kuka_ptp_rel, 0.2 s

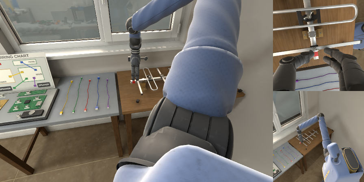R joints 0 120 -31 106 -54 26 -13, 462 -791 121, -3 8 -100, -45 89 8, 28, tips 0 -25 176, 15 26 178, -15 26 178. Torso joints 588. Base. Head -63 40. Camera 92 -85 653, 35 -68 -64, -89 -45 0

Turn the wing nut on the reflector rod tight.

PTP_REL {A1 1.95, A2 0.21, A3 -2.67, A4 -0.04, A5 0.39, A6 0.36, A7 0.23}
GRIP(33.5)
SET_thumb({thumb_x 0.0, thumb_y -1.3, thumb_z 1.1})
